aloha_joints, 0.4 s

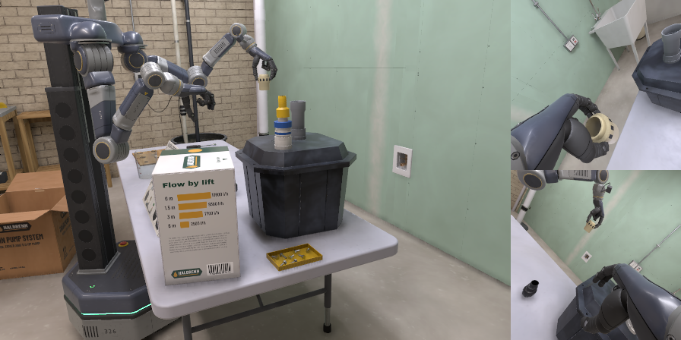R joints 44 14 -26 128 55 -91 -32, 421 -140 934, 30 29 -91, 66 63 42, 67, tips 15 6 125, 24 88 125, 7 87 125, -10 40 66, -21 39 59. L joints 29 76 -34 66 42 -93 2, 653 261 1032, 0 0 -100, -98 17 0, 49, tips 15 -15 124, 24 -78 125, 6 -78 125, -10 -42 56, -22 -41 51. Torso joints 509. Base. Camera 633 -1505 1107, -2 96 -28, 100 1 -4
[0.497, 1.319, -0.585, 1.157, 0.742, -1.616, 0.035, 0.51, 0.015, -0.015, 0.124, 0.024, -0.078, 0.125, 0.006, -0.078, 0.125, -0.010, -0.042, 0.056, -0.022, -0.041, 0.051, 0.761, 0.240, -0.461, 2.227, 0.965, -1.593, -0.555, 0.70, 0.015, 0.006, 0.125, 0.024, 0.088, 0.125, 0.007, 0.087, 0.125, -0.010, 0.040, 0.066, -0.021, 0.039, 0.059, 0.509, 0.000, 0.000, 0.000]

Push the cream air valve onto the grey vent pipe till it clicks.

[0.503, 1.317, -0.583, 1.168, 0.743, -1.621, 0.037, 0.36, 0.019, -0.057, 0.110, 0.022, -0.056, 0.120, 0.006, -0.057, 0.119, -0.011, -0.042, 0.056, -0.022, -0.041, 0.051, 0.760, 0.237, -0.461, 2.236, 0.963, -1.595, -0.552, 0.70, 0.016, 0.005, 0.124, 0.024, 0.087, 0.126, 0.006, 0.087, 0.124, -0.010, 0.040, 0.066, -0.021, 0.039, 0.059, 0.509, 0.043, -0.098, -0.216]
